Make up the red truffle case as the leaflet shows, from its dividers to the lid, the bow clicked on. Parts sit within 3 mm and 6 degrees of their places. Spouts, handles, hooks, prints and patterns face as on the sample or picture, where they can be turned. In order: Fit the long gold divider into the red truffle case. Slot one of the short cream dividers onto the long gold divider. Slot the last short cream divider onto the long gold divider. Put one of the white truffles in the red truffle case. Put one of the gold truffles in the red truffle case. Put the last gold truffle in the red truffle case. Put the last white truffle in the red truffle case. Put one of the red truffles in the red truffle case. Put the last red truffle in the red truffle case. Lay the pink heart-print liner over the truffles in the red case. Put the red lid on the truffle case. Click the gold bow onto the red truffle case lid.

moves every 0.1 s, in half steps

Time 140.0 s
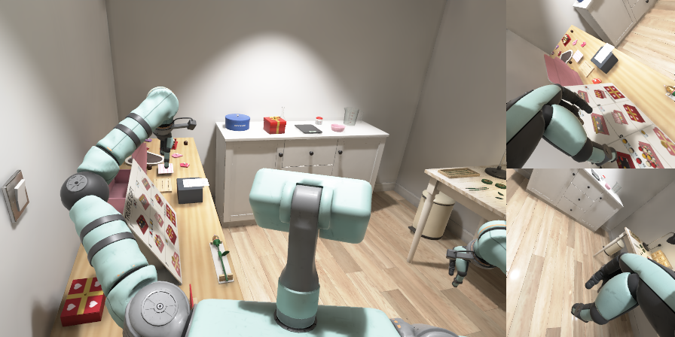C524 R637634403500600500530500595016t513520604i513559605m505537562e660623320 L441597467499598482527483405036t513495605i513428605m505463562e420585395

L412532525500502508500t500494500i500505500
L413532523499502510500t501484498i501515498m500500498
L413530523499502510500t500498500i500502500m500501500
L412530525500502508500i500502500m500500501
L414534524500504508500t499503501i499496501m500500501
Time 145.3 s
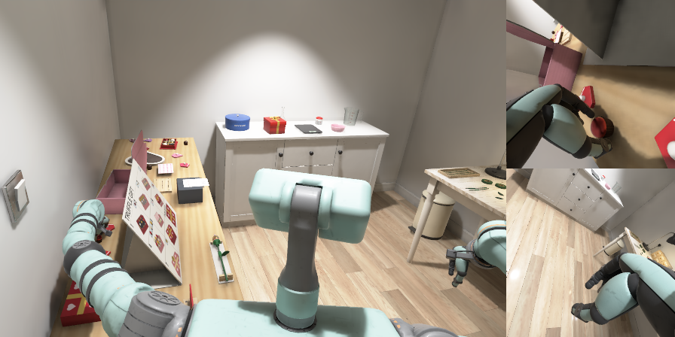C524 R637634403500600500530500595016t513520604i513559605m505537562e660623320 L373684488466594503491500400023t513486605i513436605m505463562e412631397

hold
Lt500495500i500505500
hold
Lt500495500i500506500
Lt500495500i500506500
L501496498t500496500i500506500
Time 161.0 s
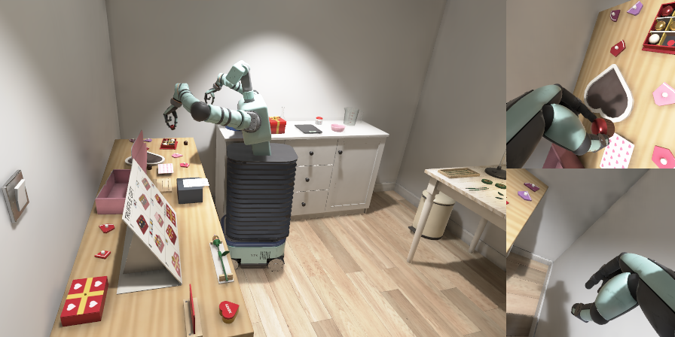C524 R430634828500600500402500521016t513520604i513559605m505537562e510623859 L397634678519596479597478489012t513479605i513445605m506463555e447596619

R489460474500488500500 L499518535501508504500
R478440461500480500500 L496524559500514508500
R470426450500474500500 L494526581501520511500
R467426445501472502500 L492528595501524513500
R471436448501474502500 L491528599501526513500
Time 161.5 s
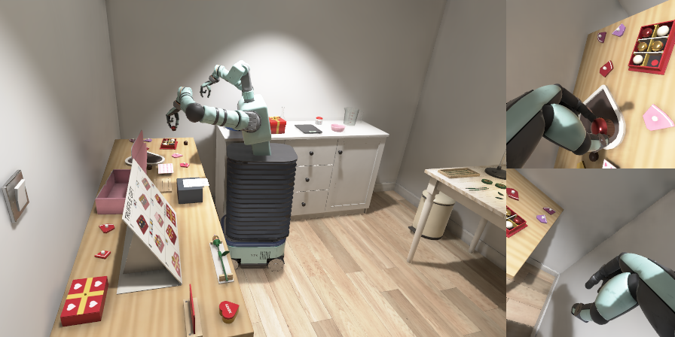C524 R423619818500600500400500502016t513520604i513559605m505537562e498610858 L395641696509597477596485474012t513479605i513445605m506463555e438601630

R480462461500480500500 L491530601501526513500
R489486474500488500500 L489532601500526515500
R497496487 L486538596500526515500e469552572
L483544591498526514500e474558572
R502498499 L479554583496526513500
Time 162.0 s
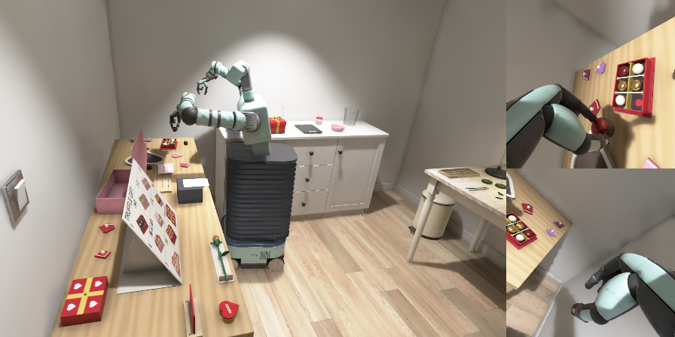C524 R420614812500600501400500492016t513520604i513559605m505537562e492605857 L390652724492596475588495452012t513479605i513445605m506463555e428612650

L476566572497524512500
L473574546497518510500
L471578521498514508500
L479562502500508506500
L488540490
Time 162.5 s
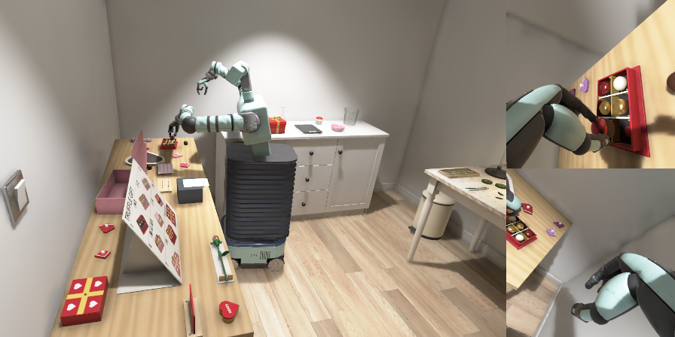C524 R419615812500600500400500492016t513520604i513559605m505537562e492605857 L382671735481595474579499439012t513479605i513445605m506463555e427627659

L494518490
hold
hold
hold
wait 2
R504496495 L502498494
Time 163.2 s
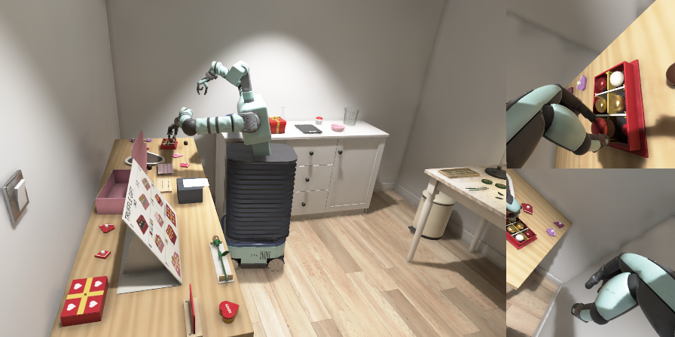C524 R420615812500600500400500492016t513520604i513559605m505537562e492605857 L381674734480595474579500439012t513479605i513445605m506463555e427629659

hold
hold
hold
L502508499500502500500
L504518499
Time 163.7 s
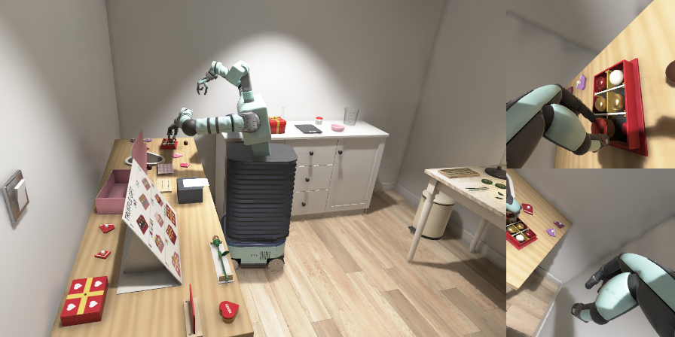C524 R420614812500600500400500492016t513520604i513559605m505537562e492605857 L381675734480595474579500439012t513479605i513445605m506463555e428629658

L504520499
L502520499
L502518499
L502514499
hold
